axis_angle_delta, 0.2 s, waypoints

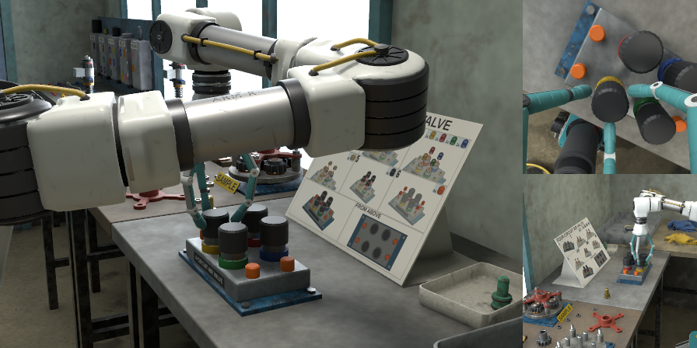R 424 50 96, 0 0 -100, -7 -100 0, 51, tips 0 -32 200, 28 16 200, -28 16 199. Camera -18 -870 433, 48 84 -25, 87 -50 0

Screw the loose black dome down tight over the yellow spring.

position: 0.0 0.0 0.0; rotation: 0.04 0.04 -1.00 1.5; gripper: 4.1; thumb: 0.0 0.6 0.0; index: -0.4 -0.3 0.0; middle: 0.4 -0.2 0.0
